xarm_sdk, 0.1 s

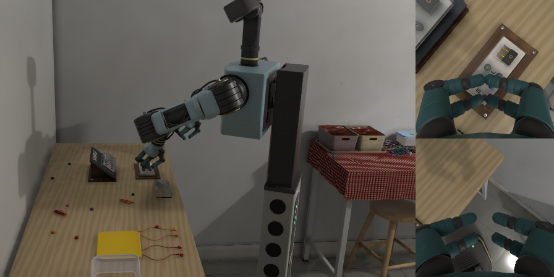R 411 -391 83, 38 -17 -91, -42 -91 0, 21, tips 19 -19 109, 19 18 109, -19 18 109, -19 -18 109. L 462 -90 31, 37 -18 -91, -43 -90 0, 0, tips 19 7 108, 19 -7 108, -19 -10 109, -19 9 109. Base. Camera -306 1766 765, 26 -92 -29, -96 -28 6
right.set_servo_cartesian([411.4, -391.4, 83.1, -179.8, -24.9, -24.9])
right.set_gripper_position(160)
right.move_thumb(18.6, -18.7, 109.3)
right.move_index(18.6, 18.5, 109.2)
right.move_middle(-18.6, 18.5, 109.0)
right.move_ring(-18.6, -18.5, 109.2)
left.set_servo_cartesian([462.0, -90.1, 31.2, 180.0, -24.5, -25.4])
left.set_gripper_position(0)
left.move_thumb(18.6, 6.9, 108.4)
left.move_index(18.6, -7.2, 107.7)
left.move_middle(-18.6, -9.7, 109.0)
left.move_ring(-18.6, 9.1, 109.0)
base.move(0.0, 0.0, 0.0)

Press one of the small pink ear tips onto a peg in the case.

right.set_servo_cartesian([411.5, -391.5, 83.0, -179.8, -24.9, -24.9])
right.move_thumb(18.6, -18.8, 109.2)
right.move_index(18.6, 18.5, 109.1)
right.move_middle(-18.6, 18.1, 108.7)
right.move_ring(-18.6, -19.0, 109.2)
left.set_servo_cartesian([461.9, -89.3, 31.5, 180.0, -24.5, -25.4])
left.move_thumb(18.6, 6.3, 108.2)
left.move_index(18.6, -5.1, 106.7)
left.move_middle(-18.6, -6.7, 107.0)
left.move_ring(-18.6, 5.1, 106.0)
